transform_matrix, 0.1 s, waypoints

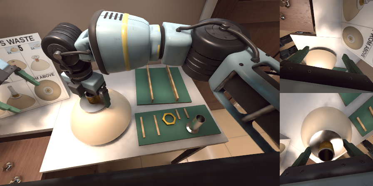R 447 131 140, 0 1 -100, -47 -88 -1, 103. L 481 374 149, -3 -37 -93, 99 -13 2, 110. Base. Head -6 52. Camera 185 -8 485, 62 -6 -78, -10 -99 0
right matrix: 0.883 -0.470 0.000 0.447 -0.470 -0.882 0.011 0.131 -0.005 -0.010 -1.000 0.140; gripper: 0.103
left matrix: 0.128 0.991 -0.030 0.481 0.920 -0.130 -0.369 0.374 -0.370 0.019 -0.929 0.149; gripper: 0.110
base: 0.000 0.000 0.000
head: -0.103 0.901

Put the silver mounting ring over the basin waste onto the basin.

right gripper: 0.110
left matrix: 0.121 0.992 -0.041 0.480 0.923 -0.127 -0.362 0.374 -0.364 0.006 -0.931 0.149
head: -0.105 0.898
